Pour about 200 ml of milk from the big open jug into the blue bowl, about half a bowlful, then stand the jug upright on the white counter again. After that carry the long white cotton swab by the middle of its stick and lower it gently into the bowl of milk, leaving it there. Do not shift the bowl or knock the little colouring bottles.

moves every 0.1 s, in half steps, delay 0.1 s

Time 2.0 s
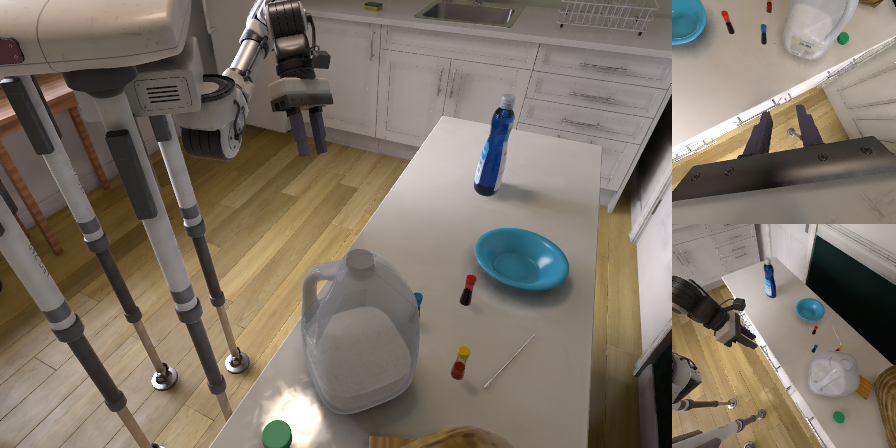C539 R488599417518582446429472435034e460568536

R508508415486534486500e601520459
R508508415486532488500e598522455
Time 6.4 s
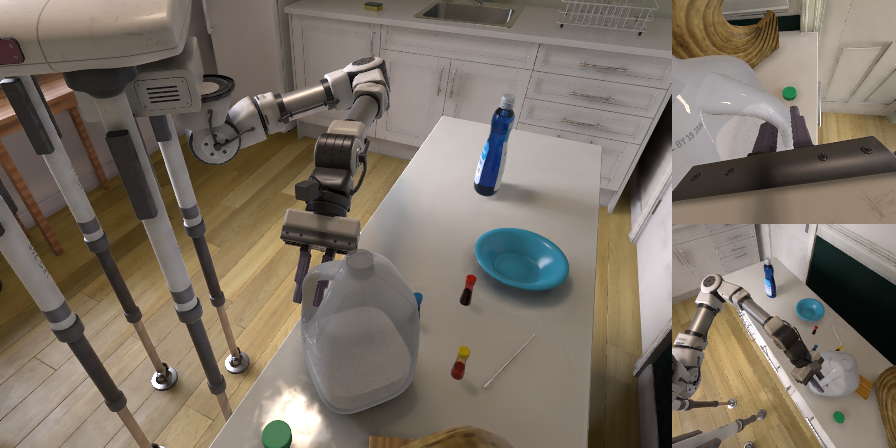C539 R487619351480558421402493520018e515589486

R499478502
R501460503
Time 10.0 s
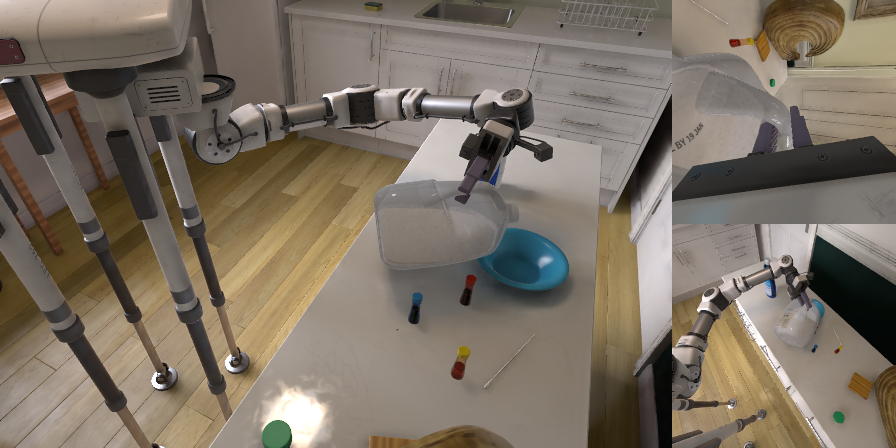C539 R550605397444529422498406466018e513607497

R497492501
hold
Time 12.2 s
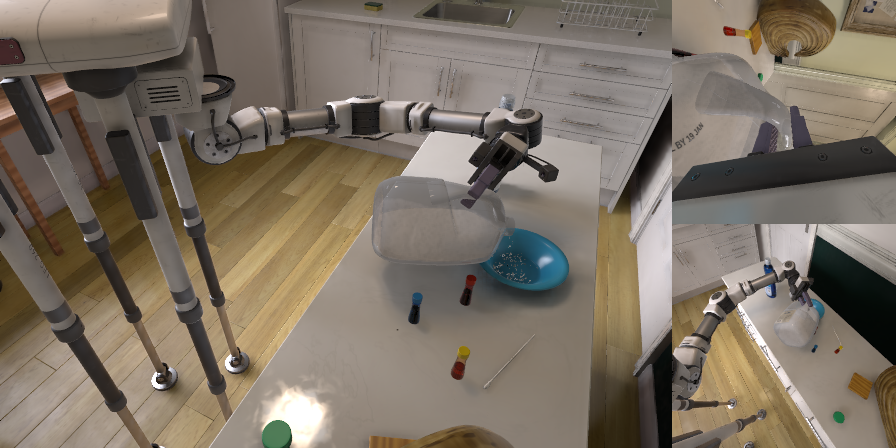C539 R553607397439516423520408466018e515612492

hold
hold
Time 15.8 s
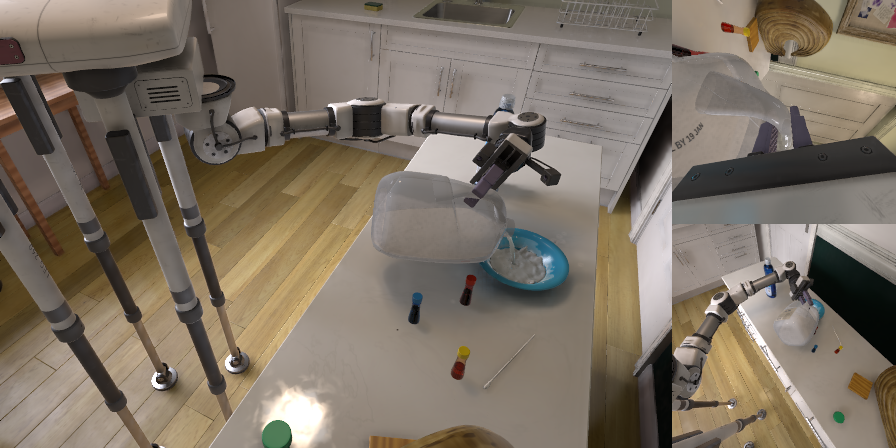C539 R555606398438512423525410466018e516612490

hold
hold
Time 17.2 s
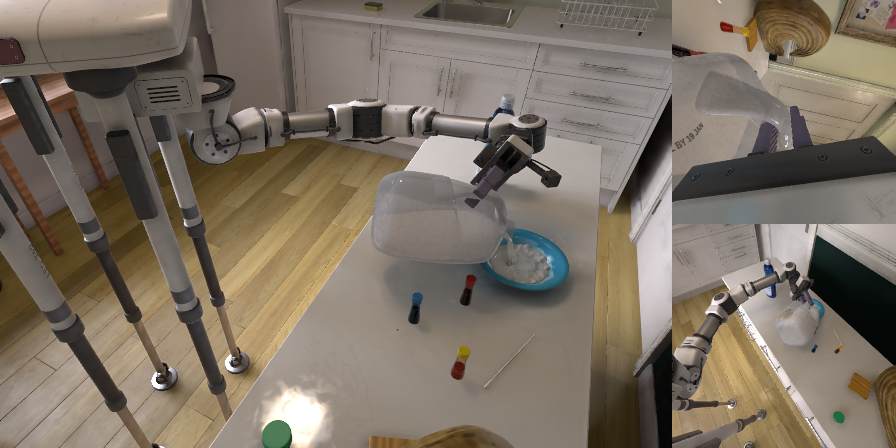C539 R555606398437510423527410466018e516613489

hold
R500494500
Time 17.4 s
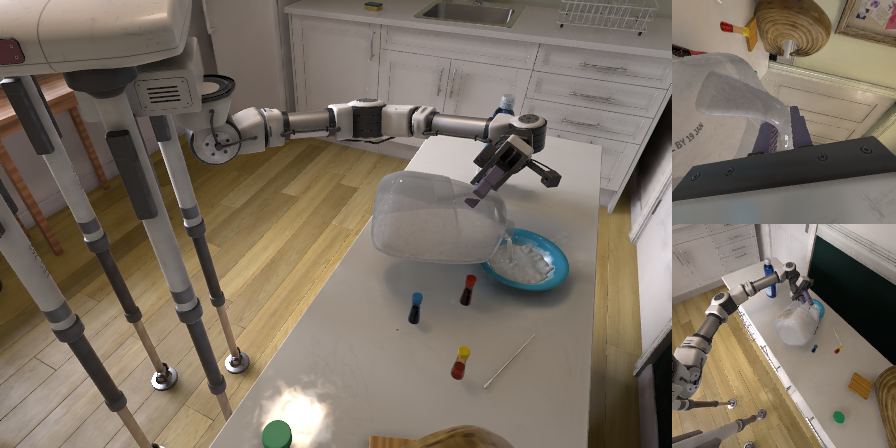C539 R555606398437510423527410466018e516613489

hold
hold
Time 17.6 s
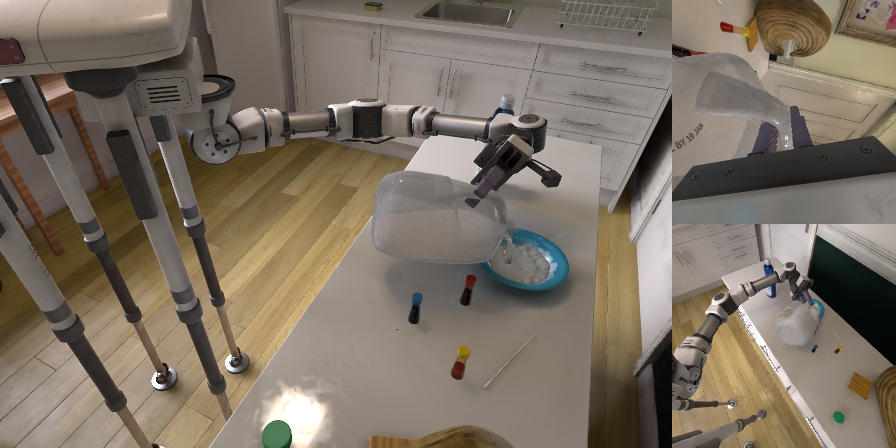C539 R556606397437510423527410466018e516613489

hold
hold
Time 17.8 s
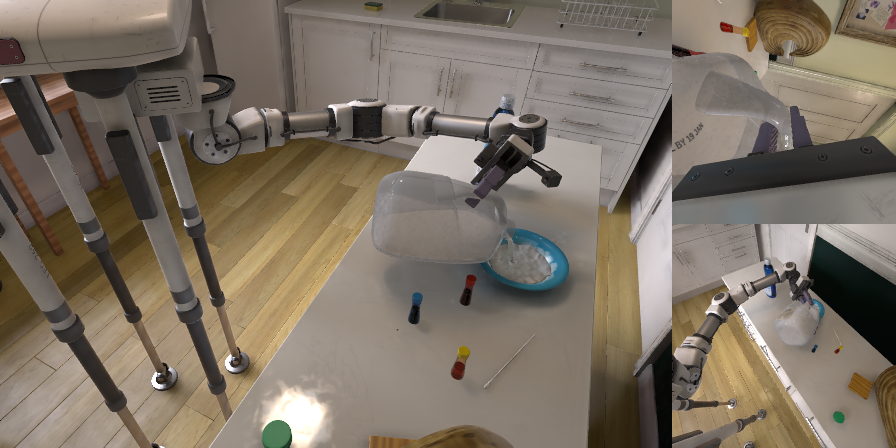C539 R556606397437510423527410466018e516613489

hold
hold
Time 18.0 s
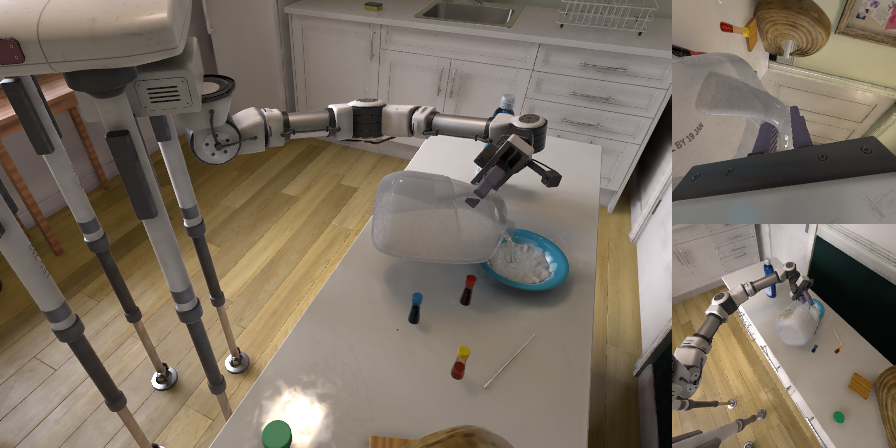C539 R556606398437510423527410466018e516613489

R500496500500500506500
hold
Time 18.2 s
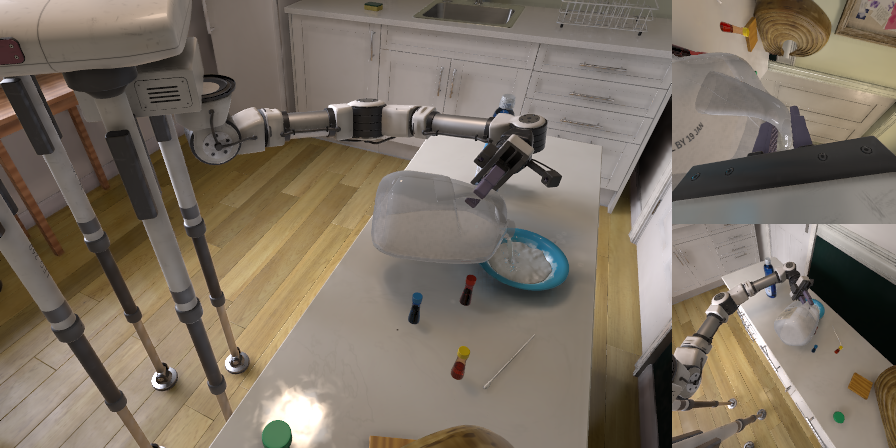C539 R556606397437510423527410466018e516613489

hold
hold
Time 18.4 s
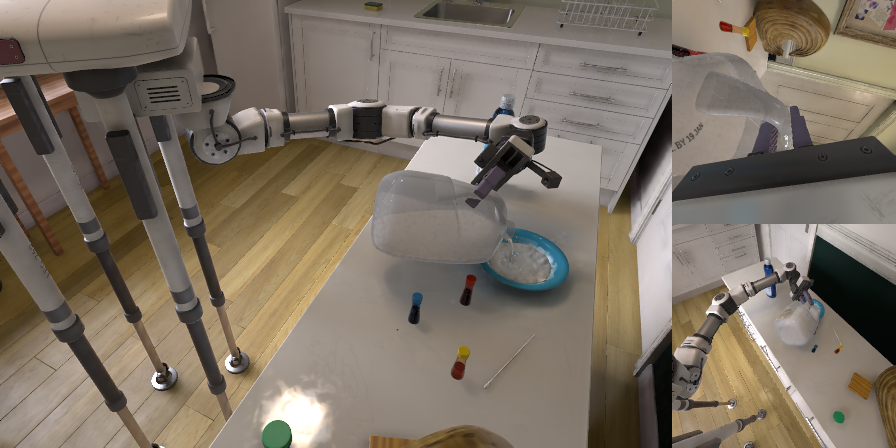C539 R556606397437510423528410466018e516613489

hold
hold
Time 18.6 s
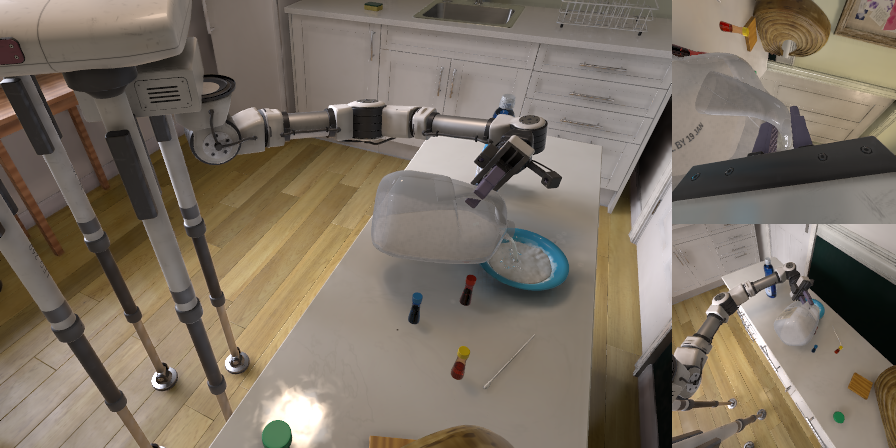C539 R556606397437510423528410466018e516613489

hold
hold
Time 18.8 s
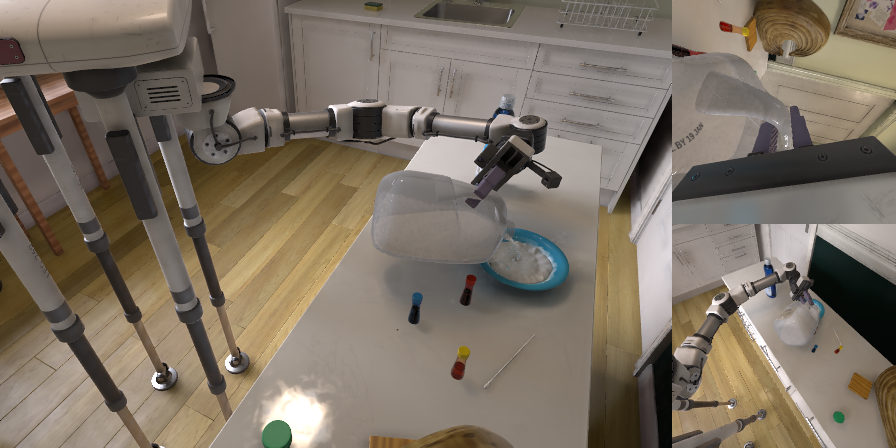C539 R556606397437510423528410466018e516613489

hold
hold
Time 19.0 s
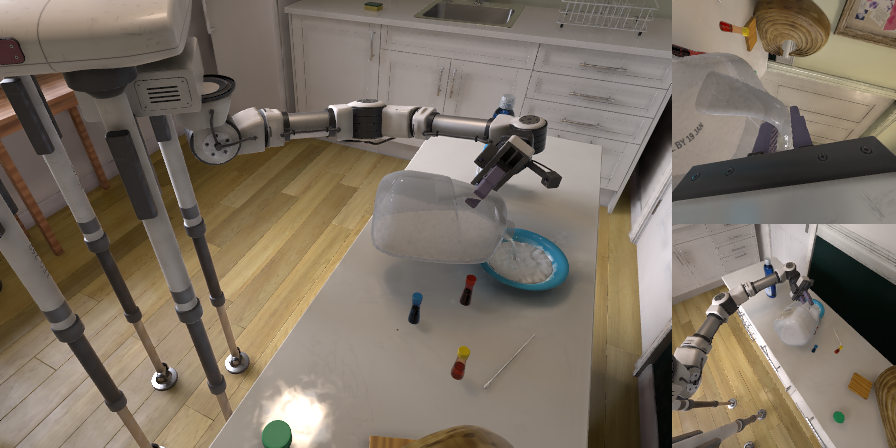C539 R556606397437510423528410466018e516613489

R496494500502500501500
R491492501502500494500
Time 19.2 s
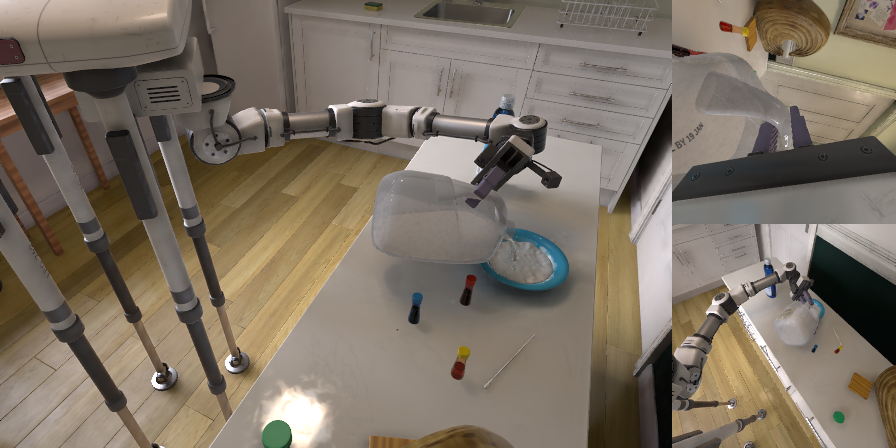C539 R556606397437510423528410466018e516613489

R484492502501500487500
R480494503499500482500
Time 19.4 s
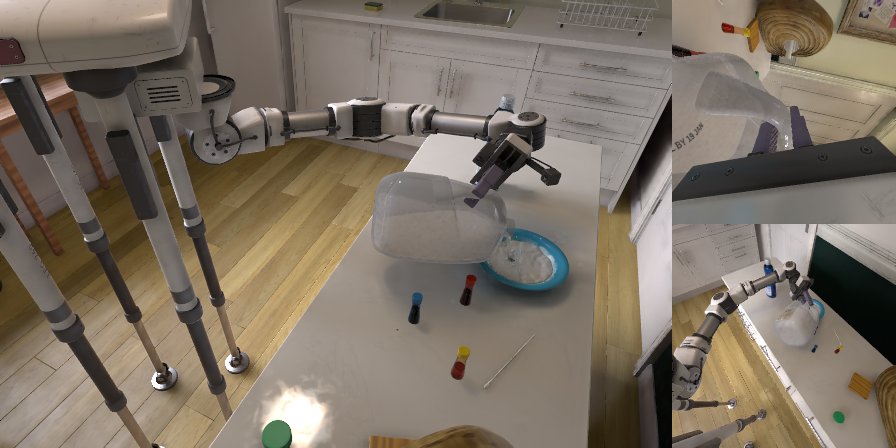C539 R555606397438513423523409465018e516612490

R478492502499500480500
R478484502500500478500
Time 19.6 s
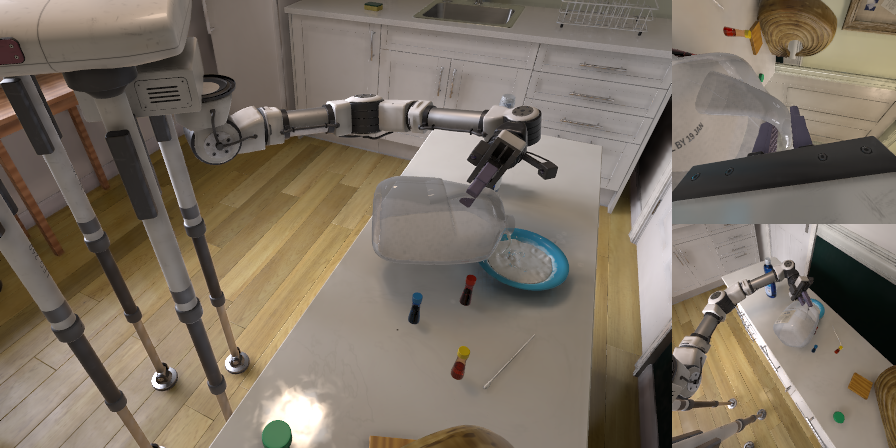C539 R552606398440519423515407466018e515612492

R471468492499502476500
R460454482498506473500
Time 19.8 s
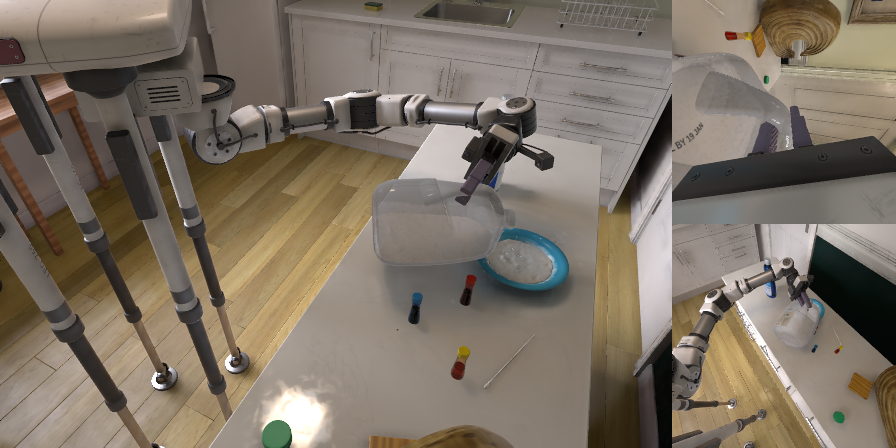C539 R549603397442526423502406466018e513608496

R453446472498510473500
R450448469496510473500e497456501
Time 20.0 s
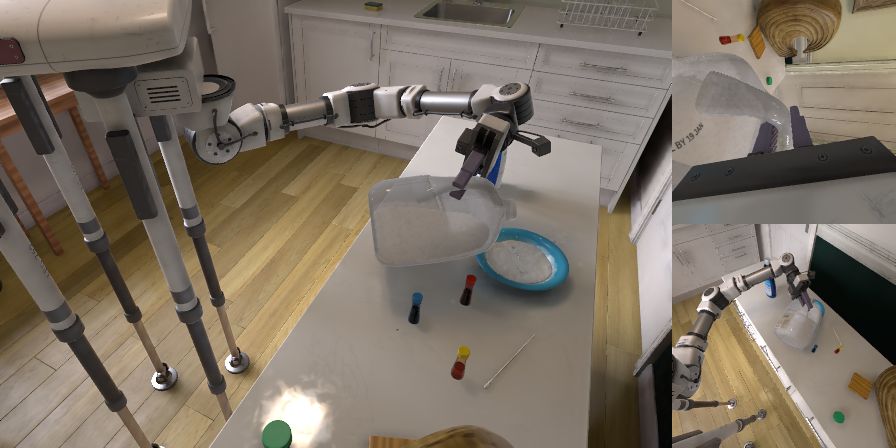C539 R545600395443531424493406467018e513606497

R448454468494510472500e498458499
R447458470495510470500e499468497
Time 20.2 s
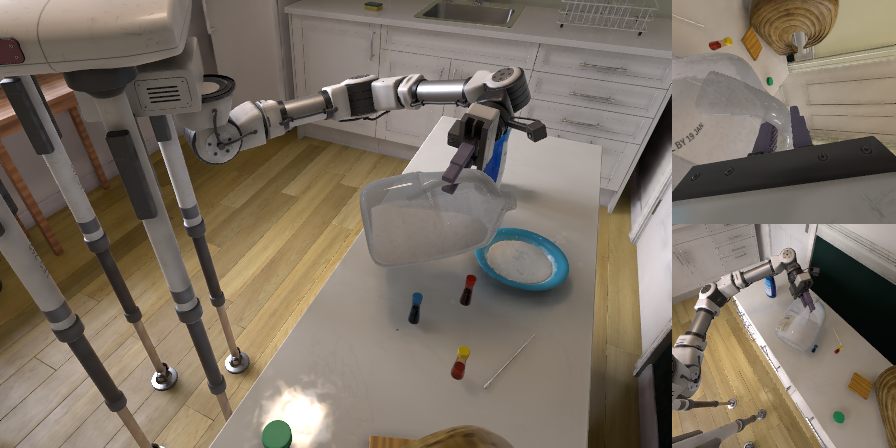C539 R540595391445537425480407469018e513602497

R450462469495510470500e497470497
R450466469494512472500e498470495
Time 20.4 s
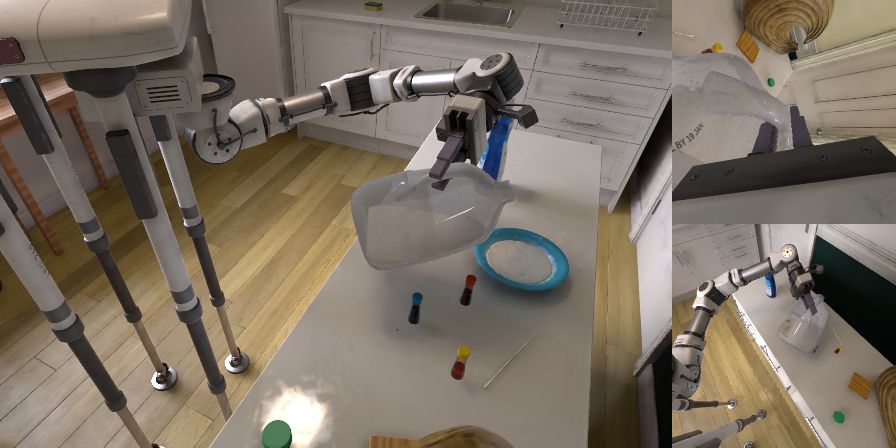C539 R534591387447542426467410472018e512598497

R449472471494512472500e498474495
R448474468494510472500e498476495
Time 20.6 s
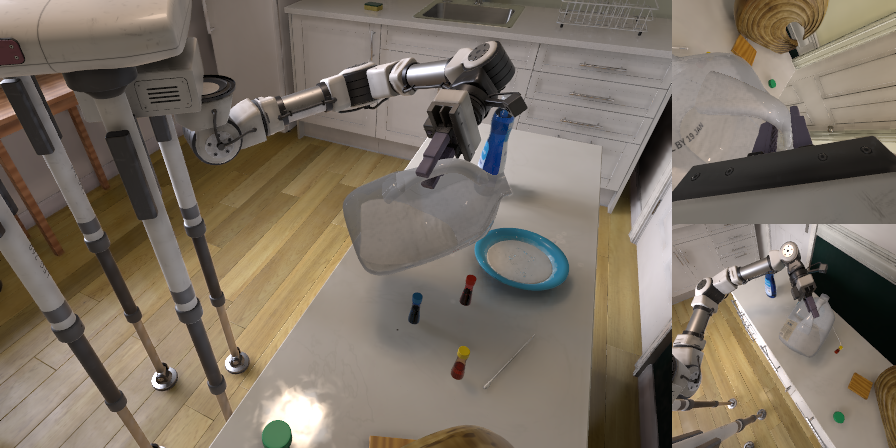C539 R529588384449547428455414476018e512595496

R448478468492510471500
R450482469492512471500
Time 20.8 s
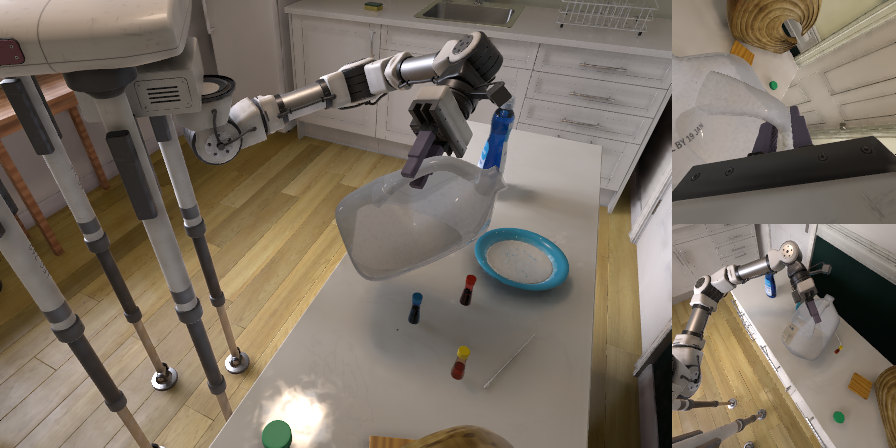C539 R523586380453551428444419480018e512592496

R449486471492512471500
R449490471490512470500
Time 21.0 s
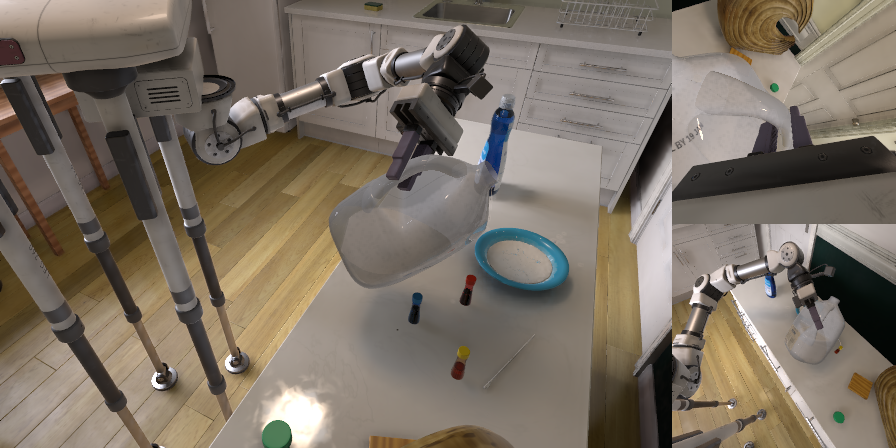C539 R518585377456554429434426485018e512590495

R451494472490512470500
R454498471490510470500
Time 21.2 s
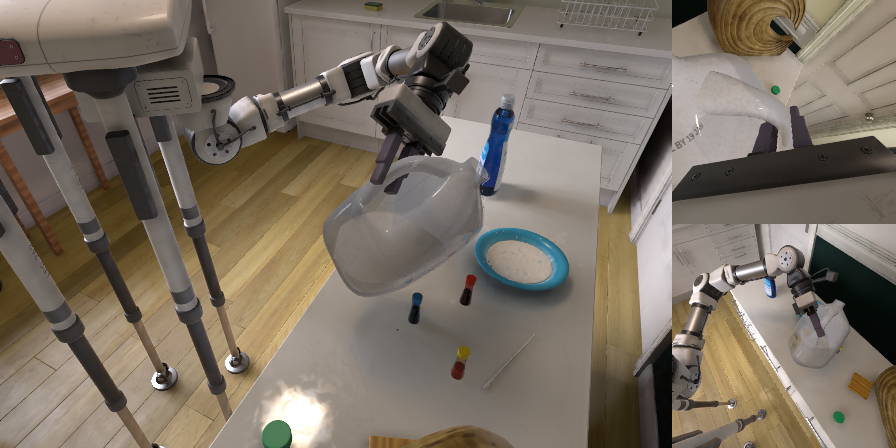C539 R513584373459556428425434491018e512588494

R454502469490510470500
R453506468489512468500
